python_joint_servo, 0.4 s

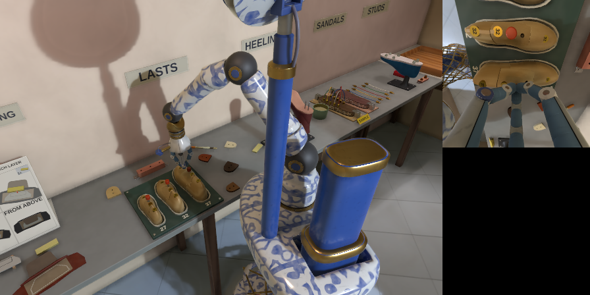R joints -47 31 3 102 -4 49 61, 362 346 140, 0 -4 -100, 99 -13 1, 0, tips 0 -8 146, 7 4 145, -6 4 145. Torso joints 535. Base. Camera -599 425 922, 78 -20 -59, -28 -96 -5
arm.servo_j([-0.820, 0.542, 0.061, 1.778, -0.075, 0.852, 1.057])
arm.gripper.move(0.000)
arm.move_thumb(0.000, -0.008, 0.146)
arm.move_index(0.007, 0.004, 0.145)
arm.move_middle(-0.006, 0.004, 0.145)
torso.move(0.535)
base.move(0.000, 0.000, 0.000)

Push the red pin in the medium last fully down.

arm.servo_j([-0.828, 0.547, 0.062, 1.764, -0.075, 0.862, 1.066])
arm.move_thumb(0.000, -0.005, 0.145)
arm.move_index(-0.001, 0.000, 0.140)
arm.move_middle(0.003, 0.000, 0.140)
